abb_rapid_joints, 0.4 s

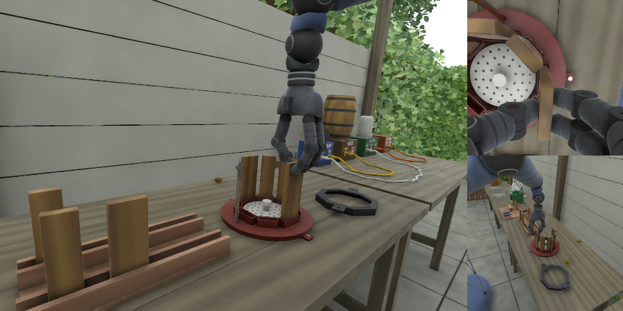R joints 12 117 -24 128 -67 15 -24, 427 -628 167, -3 1 -100, -83 55 3, 7, tips 0 -15 176, 15 14 178, -15 14 178. Torso joints 642. Base. Camera 409 -43 297, 27 -94 -20, -96 -29 6
MoveAbsJ [12.1,116.6,-24.1,127.6,-67.1,15.4,-24.4], vmax, fine, tool0;
g_MoveTo 6.9;
Set_thumb [0.0,-15.5,175.6];
Set_index [15.2,14.0,177.9];
Set_middle [-15.2,13.9,177.8];
Set_torso [642.1];
Set_base [0.0,0.0,0.0];

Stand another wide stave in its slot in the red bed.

MoveAbsJ [11.6,115.7,-24.7,127.6,-66.7,14.0,-24.4], vmax, fine, tool0;
g_MoveTo 0.0;
Set_thumb [0.0,10.9,161.7];
Set_index [15.2,-7.6,168.4];
Set_middle [-15.2,-7.6,168.4];
